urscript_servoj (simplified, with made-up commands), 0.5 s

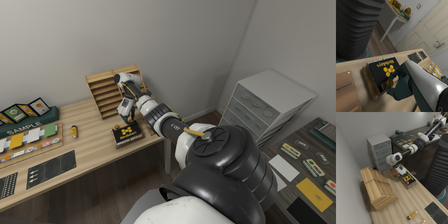R joints 45 24 49 52 -108 -105, 501 -355 80, 0 0 -100, -13 99 0, 9, tips 15 30 124, 16 64 125, 7 45 62, -10 42 56, -22 42 51. Torso joints 459. Base. Head -55 48. Camera 38 -70 710, 39 -55 -74, -82 -58 0
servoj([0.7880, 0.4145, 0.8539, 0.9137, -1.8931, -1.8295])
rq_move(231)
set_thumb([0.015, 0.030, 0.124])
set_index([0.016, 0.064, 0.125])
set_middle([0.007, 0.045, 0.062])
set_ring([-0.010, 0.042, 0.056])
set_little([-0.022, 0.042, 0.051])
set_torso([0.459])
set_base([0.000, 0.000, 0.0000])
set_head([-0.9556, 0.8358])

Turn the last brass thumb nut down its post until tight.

servoj([0.6575, 0.4636, 1.0569, 1.0238, -1.7916, -1.5644])
rq_move(255)
set_thumb([0.017, 0.047, 0.119])
set_index([0.018, 0.049, 0.120])
set_ring([-0.011, 0.042, 0.056])
set_little([-0.021, 0.041, 0.051])
